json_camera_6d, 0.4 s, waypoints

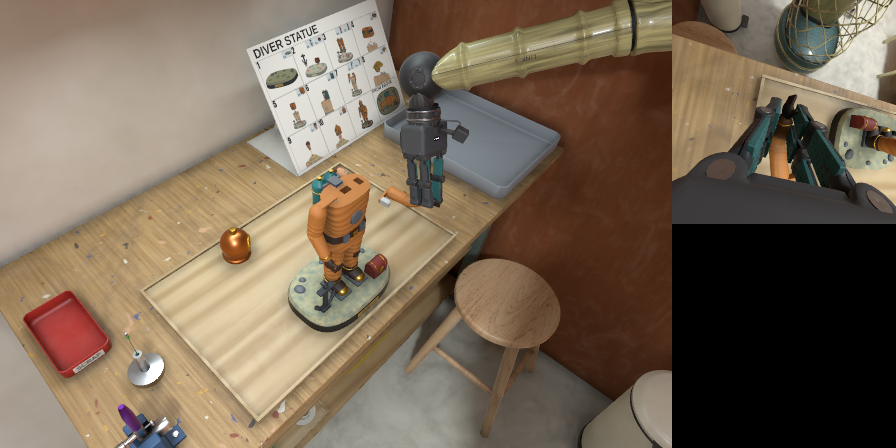R 182 -58 933, 10 93 36, -73 32 -61, 19. Base. Camera 725, 3 -69 -73
{"arm": {"position": [0.182, -0.058, 0.933], "rotation": [0.679, 0.203, -0.706, -0.727, 0.316, -0.609], "gripper": 0.019}, "base": [0.000, 0.000, 0.000]}

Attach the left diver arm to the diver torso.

{"arm": {"position": [0.159, -0.080, 0.882], "rotation": [0.719, 0.550, -0.425, -0.689, 0.485, -0.538], "gripper": 0.000}, "base": [0.000, 0.000, -0.001]}
